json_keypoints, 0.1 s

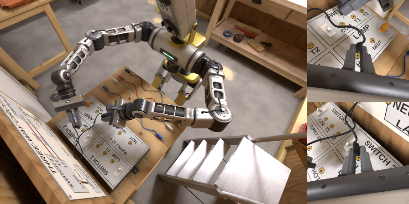R 665 -58 94, 40 68 -61, 87 -50 0, 11. L 561 5 94, 45 -65 -62, -82 -57 0, 11. Base. Camera 650 340 737, -40 -31 -86, -66 75 4
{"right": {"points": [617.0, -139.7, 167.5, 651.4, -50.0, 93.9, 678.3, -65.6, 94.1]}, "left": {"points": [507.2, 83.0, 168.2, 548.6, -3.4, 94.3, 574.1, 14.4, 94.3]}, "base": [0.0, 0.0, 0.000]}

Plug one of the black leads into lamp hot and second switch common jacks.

{"right": {"points": [615.8, -141.0, 165.3, 655.7, -53.0, 93.4, 673.0, -63.0, 93.5]}, "left": {"points": [505.2, 81.1, 165.5, 551.0, -1.9, 91.3, 567.4, 9.6, 91.3]}, "base": [-0.1, 0.0, 0.000]}
